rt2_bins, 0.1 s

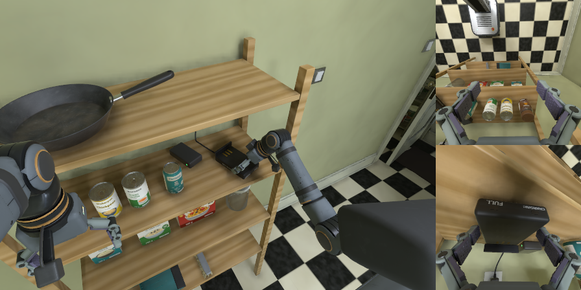R 683 -187 22, 51 26 -82, -46 89 0, 106. L 402 338 272, 0 0 -100, 0 100 0, 106. Camera 115 210 709, 67 -35 -65, -46 -89 -1

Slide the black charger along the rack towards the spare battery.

0 131 132 138 129 126 124 0 128 128 128 128 128 128 0
